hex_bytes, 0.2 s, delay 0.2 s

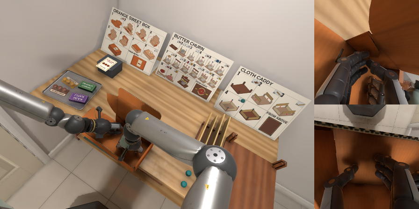R 18 806 317, 0 100 9, -94 -3 34, 40, tips 0 -29 145, 23 28 146, 0 28 146, -23 28 147. L -47 786 413, 72 61 33, 68 -72 -15, 0, tips 0 7 144, 23 -3 146, 0 -7 148, -23 -3 146. Base. Camera 828, 15 79 59, 98 -19 0

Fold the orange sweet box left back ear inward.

800800800800800800A868008008008008008008008008008008008008DF85B6127D278D84AFFF80084A80A8007C480A8007BE8018007C480E800800800
